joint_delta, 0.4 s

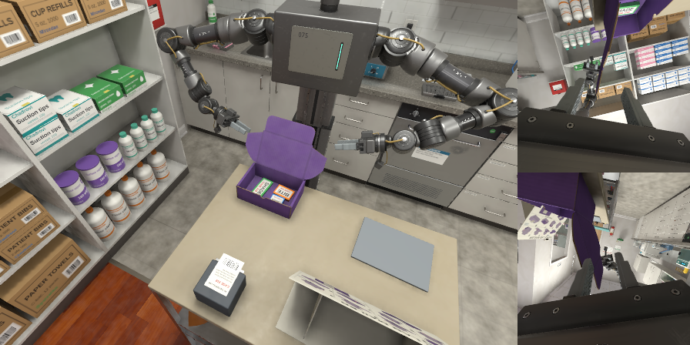R joints 50 79 -119 124 14 28 6, 273 -239 154, 22 95 -24, -90 10 -43, 35. L joints 48 72 -81 133 -17 16 22, 331 160 238, 4 -95 -31, 90 -11 43, 59. Torso joints 902. Base. Camera 1163 140 895, -65 -23 -72, -34 94 1

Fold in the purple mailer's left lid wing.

R481470504531518440495516 L479349495482492374501481 B500500500
